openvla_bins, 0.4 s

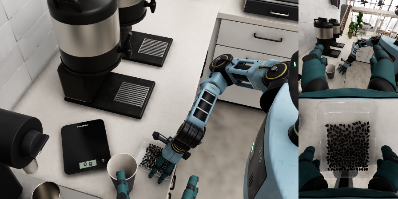R 53 221 1128, -32 52 79, 42 -68 61, 112, tips 19 -81 121, 19 81 122, -19 81 122, -19 -81 122. L 14 157 566, 14 -69 71, 99 2 -17, 112, tips 19 66 131, 19 -66 131, -19 -66 131, -19 66 131. Camera 1009, 1 -66 -75

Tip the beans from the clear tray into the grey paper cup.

128 128 128 128 128 128 250 128 140 134 128 115 134 128 125 130 128 128 129 128 128 128 128 128 128 255 128 128 128 128 128 128 128 128 128 128 128 128
